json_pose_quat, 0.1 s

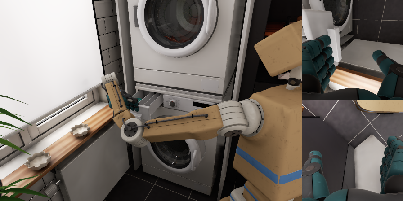R 372 -257 494, 0 0 -100, 0 100 0, 156, tips 0 -96 181, 43 93 184, 14 93 184, -14 93 184, -43 93 184. L 620 515 806, 26 -24 -94, -67 65 -35, 102, tips 0 66 180, 43 -63 184, 14 -63 184, -14 -63 184, -43 -63 184. Camera -419 662 1424, 85 -25 -46, -31 -95 -5
{"right": {"position": [0.372, -0.257, 0.494], "rotation": [0.001, 0.000, -1.000, 0.001], "gripper": 0.156, "thumb": [0.000, -0.096, 0.181], "index": [0.043, 0.093, 0.184], "middle": [0.014, 0.093, 0.184], "ring": [-0.014, 0.093, 0.184], "little": [-0.043, 0.093, 0.184]}, "left": {"position": [0.620, 0.515, 0.806], "rotation": [0.071, -0.384, 0.906, -0.165], "gripper": 0.102, "thumb": [0.000, 0.066, 0.180], "index": [0.043, -0.063, 0.184], "middle": [0.014, -0.063, 0.184], "ring": [-0.014, -0.063, 0.184], "little": [-0.043, -0.063, 0.184]}}

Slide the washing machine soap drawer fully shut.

{"right": {"position": [0.373, -0.257, 0.493]}, "left": {"position": [0.619, 0.515, 0.787], "rotation": [0.073, -0.383, 0.905, -0.168], "gripper": 0.103, "index": [0.043, -0.062, 0.184], "middle": [0.014, -0.062, 0.184], "little": [-0.043, -0.063, 0.183]}}
